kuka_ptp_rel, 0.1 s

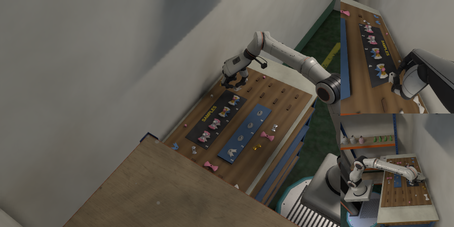R joints 19 30 69 13 82 -96, 720 -84 903, -5 3 -100, 71 70 -1, 0, tips 24 51 154, 26 82 156, 9 64 90, -14 60 80, -31 60 73. Torso joints 318. Base. Camera 72 996 2332, 45 -42 -79, -78 -62 -12

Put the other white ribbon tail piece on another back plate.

PTP_REL {A1 -0.89, A2 -3.30, A3 4.68, A4 0.95, A5 -4.98, A6 5.22}
GRIP(0.0)
